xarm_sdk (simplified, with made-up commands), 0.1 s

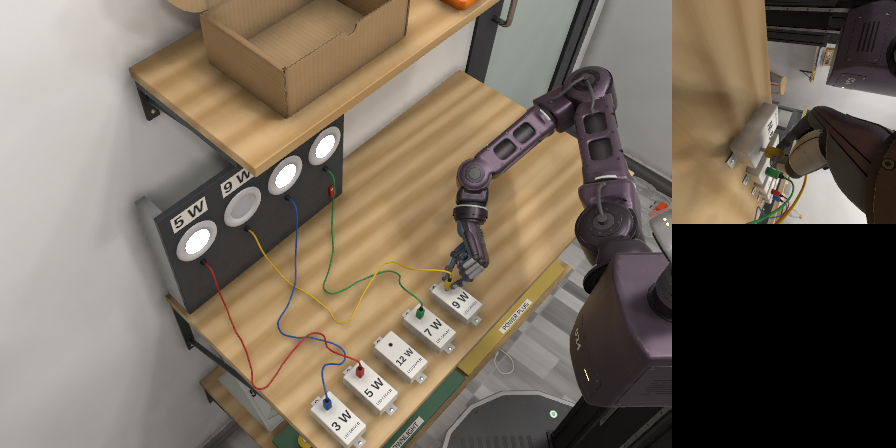R 293 -207 57, 63 50 -60, -62 78 0, 2, tips 13 28 104, 13 47 106, 5 38 53, -8 36 47, -18 35 43. Base. Camera 531 448 1132, -2 -59 -81, -100 2 1
arm.set_servo_cartesian([292.5, -206.9, 57.1, 180.0, 53.3, -141.4])
arm.set_gripper_position(25)
arm.move_thumb(12.9, 27.7, 104.2)
arm.move_index(13.4, 47.4, 105.5)
arm.move_middle(5.2, 37.9, 52.5)
arm.move_ring(-8.4, 35.9, 47.3)
arm.move_little(-18.4, 35.3, 42.7)
base.move(0.0, 0.0, 0.0)

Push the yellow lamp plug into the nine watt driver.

arm.set_servo_cartesian([293.3, -206.9, 56.0, 180.0, 53.1, -141.3])
arm.set_gripper_position(0)
arm.move_thumb(13.9, 39.7, 100.7)
arm.move_index(15.4, 35.4, 101.0)
arm.move_middle(5.2, 37.9, 52.4)
arm.move_ring(-8.9, 35.4, 47.9)
arm.move_little(-17.9, 34.5, 43.3)
base.move(0.1, 0.1, 0.0)
